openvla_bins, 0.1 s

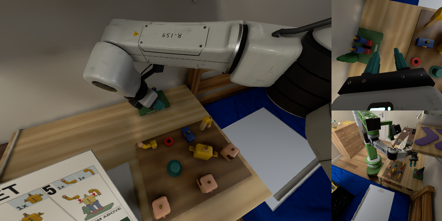R -38 -30 429, 34 22 91, 74 54 -40, 41. Base. Head 20 53. Camera 452, 0 -60 -80

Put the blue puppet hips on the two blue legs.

143 140 125 125 133 139 194 128 128 128 128 128
